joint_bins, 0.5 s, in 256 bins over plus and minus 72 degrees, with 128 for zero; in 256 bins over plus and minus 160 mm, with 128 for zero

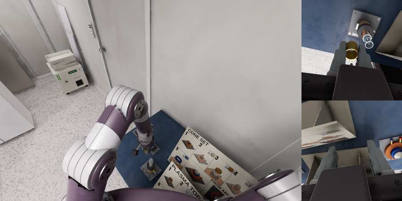R joints 66 36 -3 137 8 10 -25, 181 -445 250, 1 3 -100, -74 -67 -3, 59. L joints -22 32 25 109 -3 13 -15, 376 60 208, 2 0 -100, -65 -76 -2, 23. Torso joints 923. Base. Camera 23 4 953, 72 6 -70, 8 -100 0

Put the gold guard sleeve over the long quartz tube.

152 151 125 94 123 142 102 160 117 131 132 128 131 121 129 0 128 128 128 128
